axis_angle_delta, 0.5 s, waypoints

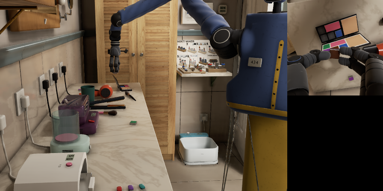R 90 -1004 111, 3 3 -100, 86 51 4, 20, tips 0 -23 159, 15 20 160, -15 20 160. Base. Camera 1595 424 441, -76 -60 -23, -62 79 0

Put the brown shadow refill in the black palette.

position: -2.9 2.4 -5.7; rotation: 0.00 -0.04 1.00 20.4; gripper: 0.6; thumb: 0.0 0.6 -0.3; index: 0.0 -0.5 -0.2; middle: 0.0 -0.4 -0.1
base: 0.0 0.0 0.0
